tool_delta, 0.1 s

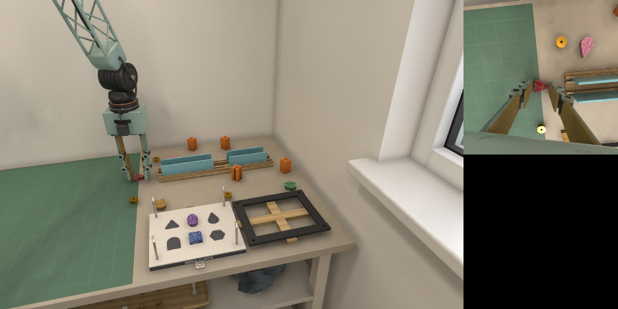R -346 575 924, 0 100 0, 100 0 -1, 46. Base. Camera 1404, -1 48 87, 100 3 0

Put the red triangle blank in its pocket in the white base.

R500500499500500500460 B500500500
